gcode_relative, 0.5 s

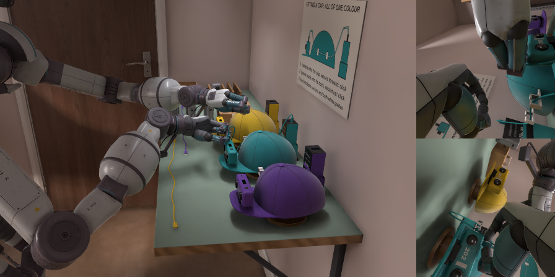R 844 10 118, 91 -36 -22, 37 93 1, 5, tips 24 40 134, 27 76 135, 9 55 90. L 926 100 181, 93 -22 -30, 0 82 -58, 0, tips 23 -50 133, 28 -66 135, 9 -55 86. Base. Camera 669 -1065 573, 9 92 -39, 100 -9 0

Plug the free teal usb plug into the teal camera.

T1 G91 G1 X0.8 Y1.7 Z5.8 A2.9 B3.3 C7.4 S4.7
